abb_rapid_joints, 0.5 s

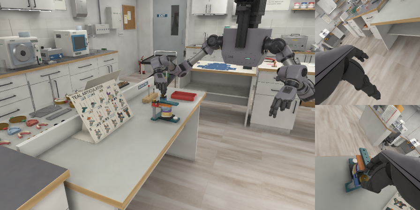R joints 18 42 105 72 -91 -39, 497 -373 172, 1 0 -100, 53 84 1, 23, tips 15 28 124, 22 66 125, 5 66 125, -11 40 66, -27 37 60. L joints 7 40 129 40 -89 16, 470 360 214, 0 0 -100, -98 17 0, 96, tips 15 10 124, 26 -103 125, 5 -104 125, -11 -40 66, -27 -37 59. Torso joints 733. Base. Camera 1635 516 650, -72 -59 -37, -64 77 0
T_ROB_R: MoveAbsJ [17.9,41.6,105.2,72.0,-90.6,-39.4], vmax, fine, tool0;
T_ROB_R: g_MoveTo 23.4;
T_ROB_R: Set_thumb [15.0,27.8,124.0];
T_ROB_R: Set_index [22.2,66.0,125.2];
T_ROB_R: Set_middle [5.0,66.3,125.2];
T_ROB_R: Set_ring [-11.3,40.1,65.8];
T_ROB_R: Set_little [-27.0,37.4,59.7];
T_ROB_L: MoveAbsJ [7.0,40.5,128.6,39.9,-88.8,15.9], vmax, fine, tool0;
T_ROB_L: g_MoveTo 96.0;
T_ROB_L: Set_thumb [14.8,10.0,123.7];
T_ROB_L: Set_index [25.7,-103.3,124.8];
T_ROB_L: Set_middle [5.0,-104.0,125.4];
T_ROB_L: Set_ring [-11.3,-40.0,65.7];
T_ROB_L: Set_little [-27.0,-37.4,59.4];
Set_torso [732.7];
Set_base [0.0,0.0,0.0];

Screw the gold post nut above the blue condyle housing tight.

T_ROB_R: MoveAbsJ [29.6,34.8,90.8,76.3,-111.5,-68.1], vmax, fine, tool0;
T_ROB_R: Set_thumb [15.1,27.6,124.0];
T_ROB_R: Set_index [21.7,65.2,125.2];
T_ROB_R: Set_middle [5.0,66.3,125.0];
T_ROB_R: Set_ring [-11.5,39.9,65.7];
T_ROB_R: Set_little [-27.3,37.5,59.3];
T_ROB_L: Set_thumb [14.9,10.2,123.8];
T_ROB_L: Set_index [25.8,-103.3,124.8];
T_ROB_L: Set_middle [5.0,-104.5,125.4];
T_ROB_L: Set_ring [-11.4,-40.0,65.8];
T_ROB_L: Set_little [-27.4,-37.8,59.0];
Set_base [0.1,0.0,0.0];
